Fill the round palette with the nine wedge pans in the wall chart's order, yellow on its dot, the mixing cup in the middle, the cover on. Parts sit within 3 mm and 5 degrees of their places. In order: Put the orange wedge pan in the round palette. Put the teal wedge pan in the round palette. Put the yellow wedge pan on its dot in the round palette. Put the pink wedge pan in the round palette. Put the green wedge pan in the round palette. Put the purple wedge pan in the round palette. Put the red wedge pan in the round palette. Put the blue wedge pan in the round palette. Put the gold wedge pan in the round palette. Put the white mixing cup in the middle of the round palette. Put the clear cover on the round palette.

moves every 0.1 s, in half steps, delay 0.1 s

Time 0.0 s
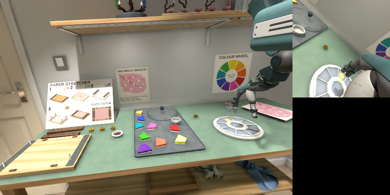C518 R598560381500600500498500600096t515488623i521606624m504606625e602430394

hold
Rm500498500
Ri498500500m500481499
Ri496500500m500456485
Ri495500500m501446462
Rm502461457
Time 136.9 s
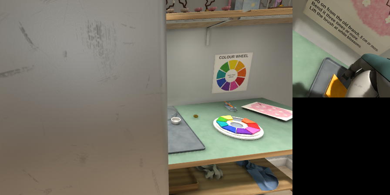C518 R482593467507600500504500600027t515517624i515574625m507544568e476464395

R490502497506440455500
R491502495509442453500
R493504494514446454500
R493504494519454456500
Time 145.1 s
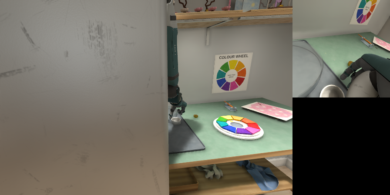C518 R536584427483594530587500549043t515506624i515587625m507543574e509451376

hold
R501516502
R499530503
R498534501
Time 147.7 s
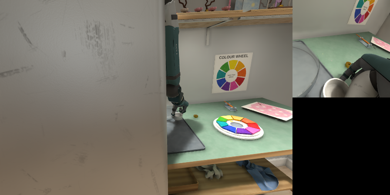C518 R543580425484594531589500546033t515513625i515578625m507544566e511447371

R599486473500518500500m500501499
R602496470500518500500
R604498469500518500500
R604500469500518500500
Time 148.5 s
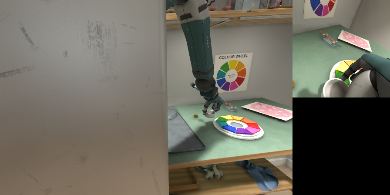C518 R589577413493594534598500519033t515513625i515578625m507544565e527454359

R602506470500514500500
R600514471499512498500
R580524474501510497500
R549532483501508497500
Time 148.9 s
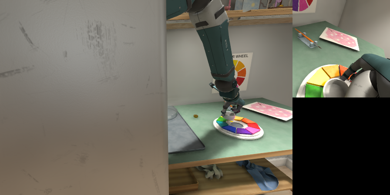C518 R608580407496594534599501510033t515513625i515578625m507544565e535464355

R524528490
hold
hold
hold
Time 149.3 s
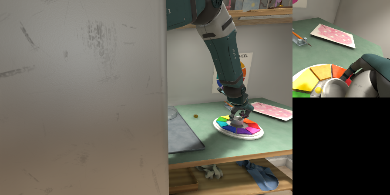C518 R612584406497594534600500508033t515513625i515578625m507544565e537468355

hold
R500512500
R502524499
R502526499
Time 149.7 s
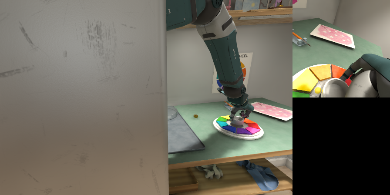C518 R613586406498594534600500508033t515513625i515578625m507544565e537470355

R499522498
R497512499
R500504500
hold
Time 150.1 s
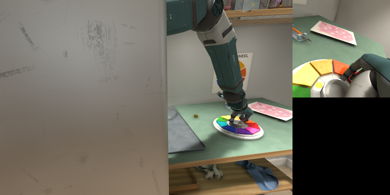C518 R613590406498594534600500508033t515513625i515578625m507544565e538472356

hold
Rt500505500i501495500
Rt500502500i500498500
Rt500499500i500501500
Rt500497500i500503500
Rt500495500i500505500
Rt500495500i500506500m500499504
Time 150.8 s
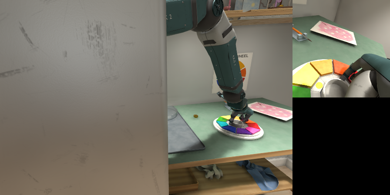C518 R613590406497594534600500508038t515510625i515582625m507544565e538472356

Rt500497500m500500506
Rt500499500m500499507
R500496500m500500505
R498476501t500501500
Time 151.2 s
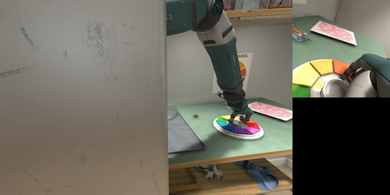C518 R613589406497594534600500508043t515507625i515586625m507543573e538472356

R493454503500498500500m500500502
R470438516500492496500
R442434534499486492500
R417452550500480489500
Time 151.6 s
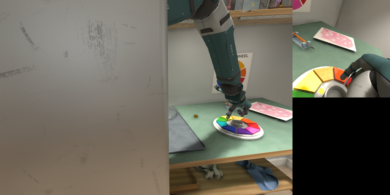C518 R604576411499594534599495516042t515508625i515586625m507543574e533460356

R399478560501474487500
R390494565501472487500
R389500568502472488500
R389500568503474490500
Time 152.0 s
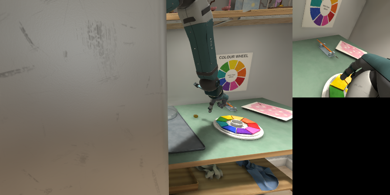C518 R581574424502594535592485535042t515508625i515586625m507543574e524454364

R387502569501474493500
R386502569501474497500
R386500569498476501500
R387500569498476501500
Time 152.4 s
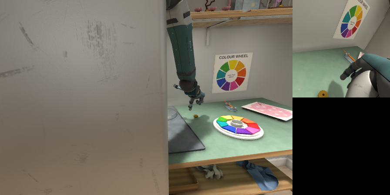C518 R557575439497594535584483552042t515508625i515586625m507543574e514452372

R387500569498474501500
R387500569498474501500
R387500569498476501500
R392502565500476500500
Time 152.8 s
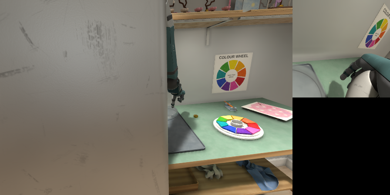C518 R536575451492594532574484566042t515508625i515586625m507543574e503451380

R403506558502478499500
R429512543502484499500
R453516527502490499500
R475512514
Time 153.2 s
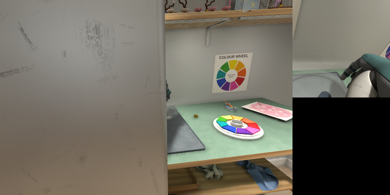C518 R521577461489594532565482574042t515508625i515586625m507543574e496454385

R491504504500498500500
hold
hold
R500514500t500504500i500494500
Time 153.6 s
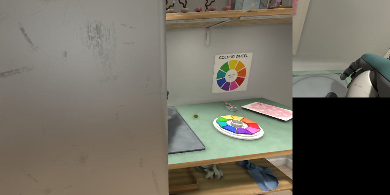C518 R520578461489594532564482575042t515508625i515586625m507543574e495455386

R503530501t500510500i500488500
R503536501t500510500
R500532500t500507500i500495500
R499518498t500502500i500498500
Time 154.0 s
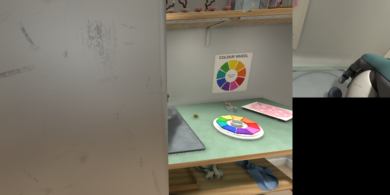C518 R520585461489594531564483575026t515518625i515575625m507543574e496460388

Rt500498500i500498500
R502500499t500503499i501494499m500500498
Rt500502500i501500500m499500500
Rt500505500i500495500
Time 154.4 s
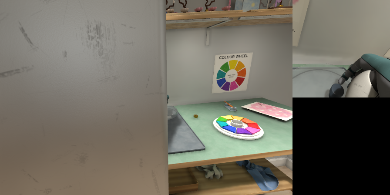C518 R520585461489594532564482575023t515519624i516572625m506543574e496461388

Rt500505500m500500501
Rt500505500
Rt500505500i500495500
Rt500505500i500495500
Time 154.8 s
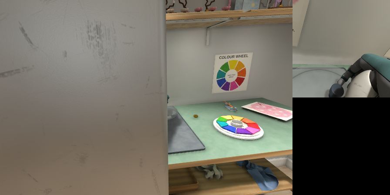C518 R520585461489594532564482575015t515525625i515567625m506543574e496461388

Rt500505500i500495500
Rt500502499i500498499
Rt500505498i501495498m500500499
Rt500509497i501491497m500500497
Rt500511498i501490498
Rm500500497
R500496500t501510498m500500497
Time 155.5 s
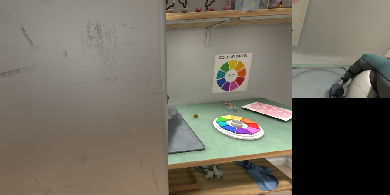C518 R520585461489594532564483575012t515527624i515565625m506543571e496461388

R500476500i502490497m500500497
R506452498500502500500m500500497
R529438482500506500500
R555436465500512500500m500500497
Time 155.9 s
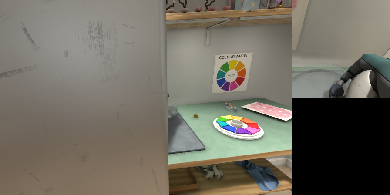C518 R521578461489594532565483574012t515527624i516564625m507543568e496454385

R577456454500516500500
R589480447500520500500m500500497
R593494446500520500500
R594498443500520500500
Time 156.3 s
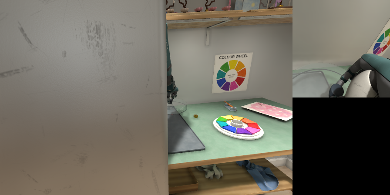C518 R538571451493594533574482565012t515527624i516564625m507544564e504448377

R595498443500520500500m500501499
R595498443500520500500
R597500442500520500500
R597500440500520500500
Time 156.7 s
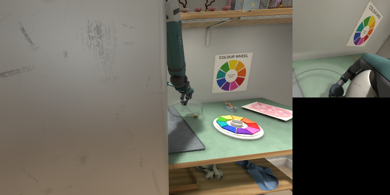C518 R561571437499594534584483551013t515527624i516564625m507544563e513449371

R595498441500520500500
R595498441500520500500
R597500440499518498500
R597498442499518498500
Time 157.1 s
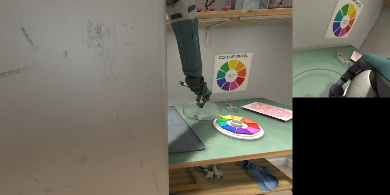C518 R582571424504594534591483538013t515527624i516564625m507544563e522451364

R597498440500518500500
R595500441500518500500
R593504441500518500500
R588508445500516500500
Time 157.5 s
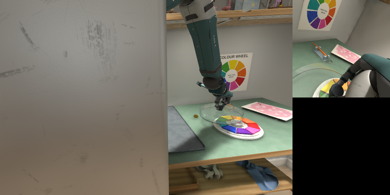C518 R600571414508594533595483527013t515527624i516564625m507544563e530455357

R567518458499512498500
R538524472499506498500
R518516486
hold
